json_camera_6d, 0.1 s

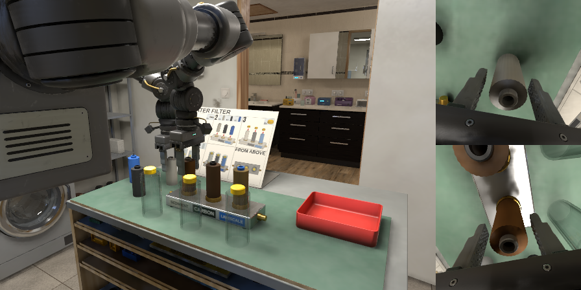R -89 70 892, 1 97 24, -54 20 -82, 60. L -171 76 1078, 1 97 23, 53 -20 82, 59. Base. Camera 402, -1 -97 -23
{"right": {"position": [-0.089, 0.070, 0.892], "rotation": [0.844, 0.121, -0.523, -0.537, 0.202, -0.819], "gripper": 0.060}, "left": {"position": [-0.171, 0.076, 1.078], "rotation": [-0.848, -0.116, 0.517, 0.530, -0.201, 0.824], "gripper": 0.059}, "base": [0.000, 0.000, 0.000]}

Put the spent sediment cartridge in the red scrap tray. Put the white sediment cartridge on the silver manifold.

{"right": {"position": [-0.089, 0.069, 0.892], "rotation": [0.844, 0.120, -0.523, -0.537, 0.204, -0.819], "gripper": 0.060}, "left": {"position": [-0.172, 0.076, 1.078], "rotation": [-0.848, -0.115, 0.518, 0.530, -0.202, 0.824], "gripper": 0.059}, "base": [0.000, 0.000, 0.000]}
